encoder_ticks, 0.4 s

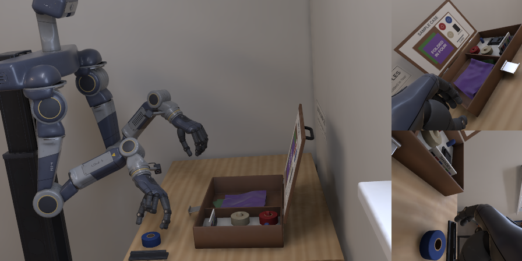R joints -25 -5 12 115 -45 -92 24, 371 -298 67, -19 -44 -88, 87 -49 6, 82, tips 15 -2 125, 24 95 125, 6 95 125, -10 40 66, -22 39 60. L joints -3 16 -12 117 14 -87 -9, 462 59 163, 15 -9 -99, -85 50 -17, 20, tips 15 -29 124, 21 -65 125, 4 -64 125, -12 -65 121, -27 -67 109. Torso joints 603. Base. Camera 734 -1657 696, -14 96 -25, 99 12 -10
1759,1990,2190,3361,1541,1005,2323,82,15,-2,125,24,95,125,6,95,125,-10,40,66,-22,39,60,2009,2231,1917,3380,2204,1062,1942,20,15,-29,124,21,-65,125,4,-64,125,-12,-65,121,-27,-67,109,603,0,0,2048

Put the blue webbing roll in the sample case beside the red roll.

1752,1977,2181,3351,1523,994,2353,82,15,-2,125,24,95,125,6,96,125,-10,40,65,-21,39,60,2009,2230,1917,3380,2204,1062,1942,21,15,-28,125,21,-65,125,4,-64,125,-12,-65,121,-27,-67,109,603,0,0,2048
